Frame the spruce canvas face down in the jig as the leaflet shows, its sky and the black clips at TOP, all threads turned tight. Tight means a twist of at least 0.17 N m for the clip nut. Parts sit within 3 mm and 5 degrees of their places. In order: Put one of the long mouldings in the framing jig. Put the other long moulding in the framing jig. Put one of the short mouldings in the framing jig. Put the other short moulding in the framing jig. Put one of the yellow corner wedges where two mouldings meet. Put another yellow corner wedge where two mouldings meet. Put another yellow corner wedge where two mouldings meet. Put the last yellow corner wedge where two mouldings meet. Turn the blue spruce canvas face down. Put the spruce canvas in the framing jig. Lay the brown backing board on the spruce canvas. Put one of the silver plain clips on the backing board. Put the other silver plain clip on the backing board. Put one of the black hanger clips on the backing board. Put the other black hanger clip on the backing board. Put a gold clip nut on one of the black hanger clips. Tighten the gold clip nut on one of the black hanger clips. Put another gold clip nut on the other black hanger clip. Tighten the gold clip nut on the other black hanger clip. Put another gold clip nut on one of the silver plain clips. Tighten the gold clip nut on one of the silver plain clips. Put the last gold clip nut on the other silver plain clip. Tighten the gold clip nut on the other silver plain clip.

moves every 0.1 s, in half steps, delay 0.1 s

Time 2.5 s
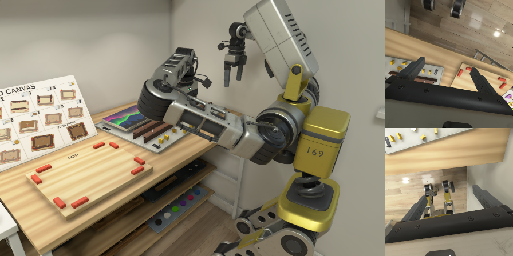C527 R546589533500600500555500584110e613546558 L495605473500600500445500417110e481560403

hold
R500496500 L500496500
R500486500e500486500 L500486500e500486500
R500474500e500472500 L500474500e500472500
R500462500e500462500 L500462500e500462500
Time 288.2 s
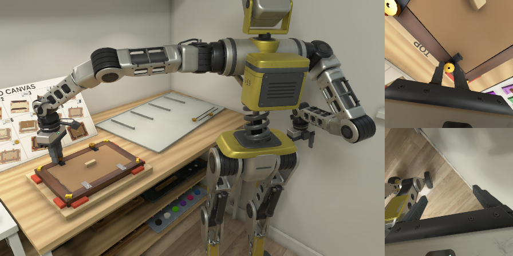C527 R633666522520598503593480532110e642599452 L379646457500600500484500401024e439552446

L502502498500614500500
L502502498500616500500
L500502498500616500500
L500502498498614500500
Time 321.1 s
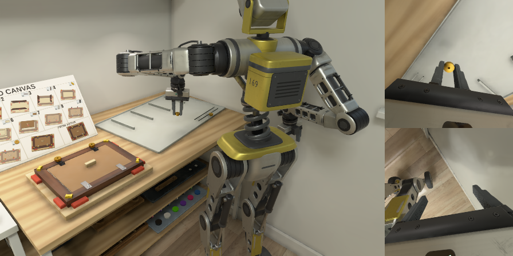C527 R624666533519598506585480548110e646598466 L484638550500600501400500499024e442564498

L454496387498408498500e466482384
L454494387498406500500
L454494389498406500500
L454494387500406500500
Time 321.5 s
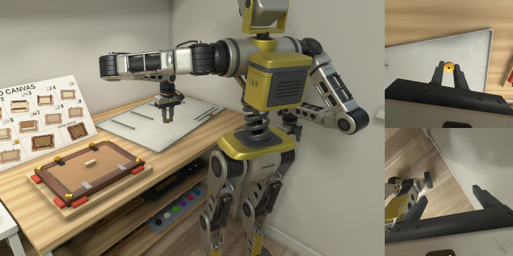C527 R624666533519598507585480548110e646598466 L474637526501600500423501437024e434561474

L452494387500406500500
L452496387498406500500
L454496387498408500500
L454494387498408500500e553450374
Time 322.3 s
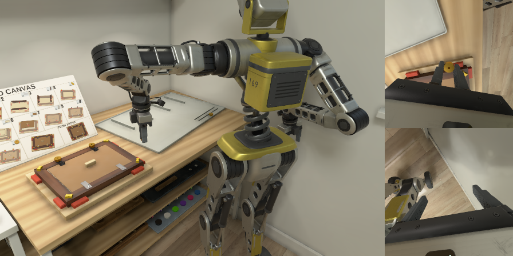C527 R624666533519598507585480548110e646599466 L454635478500600500548500412024e450542420

L454496391498410500500e583472434
L457496397500414500500e577474448
L462500411498426500500e558486466
L471504428498442500500
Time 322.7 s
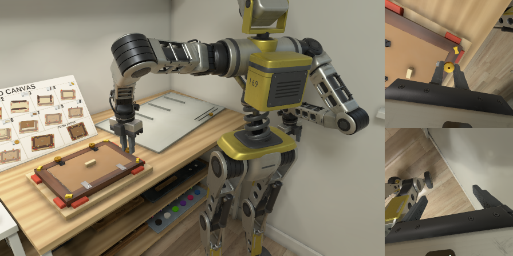C527 R624666533519598507585480548110e646598466 L445634455500600500592500460024e468535405

L481510455498464502500
L490514477500482502500
L497510492500494500500
L498504498
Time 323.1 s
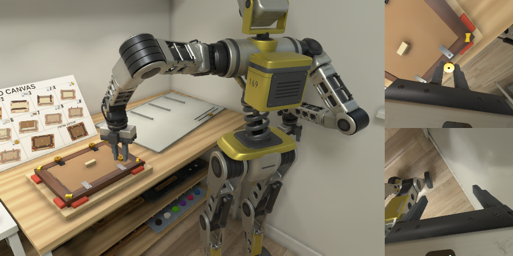C527 R624666533519598507585480548110e646598466 L441636447500600500599500483024e474534402

hold
hold
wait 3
L503504508
L503510514
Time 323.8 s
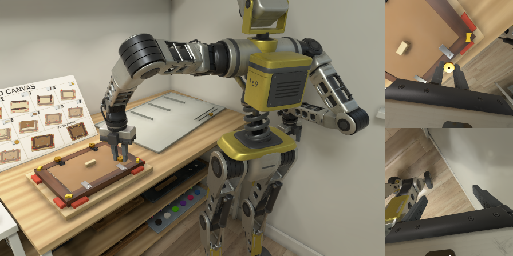C527 R624666533519598507585480548110e646598466 L441637447500600500598500483024e473535403

L503520514
L503526512
L501526508502500500500
L500522502
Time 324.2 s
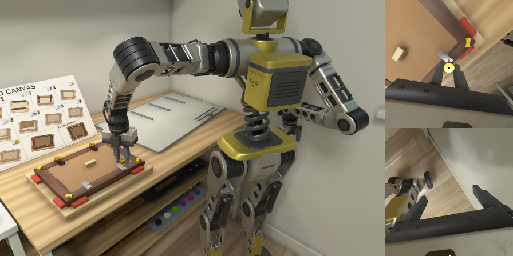C527 R624666533519598507585480548110e646598466 L442641450500600500598500483024e470537404

L500516498
L500512500
hold
L500502500
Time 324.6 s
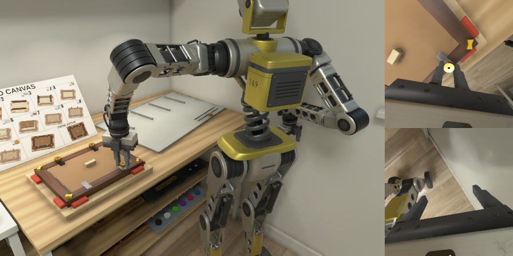C527 R624666533519598507585480548110e646598466 L442644450500600501598500483024e467538405

hold
hold
L500504500500546500500e494500504
L500510500500592500500
L500508500500612500500
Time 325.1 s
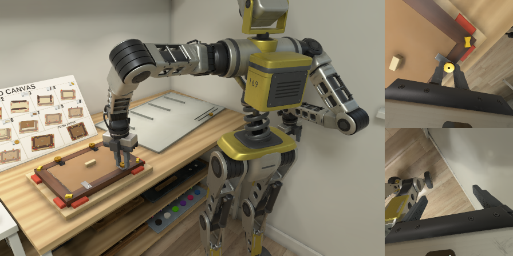C527 R624666533519598507585480548110e646598466 L442645450500600501592500461024e467538406

L500502500500612500500
L500500500500612500500e485484515
L500500500500614500500
L500500500500614502500
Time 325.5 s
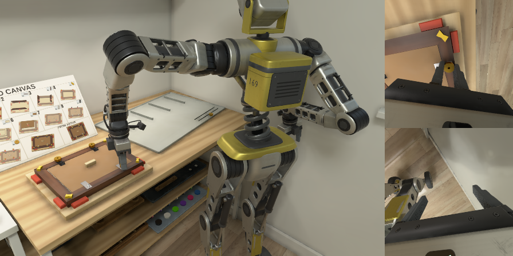C527 R624666533519598507585480548110e646598466 L442646450500600500534500406023e462535410

L500500500500614502500e487488517
L500500500500614500500
L500502500500614500500
L500502500500612500500e487488515
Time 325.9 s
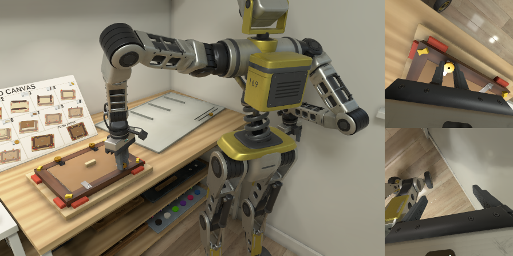C527 R624666533519598507585480548110e646599466 L442646450500600500453500412022e459531413

L500502500500612500500
L500502498500614500500
L500500498500614500500e489488517
L500502498500614500500
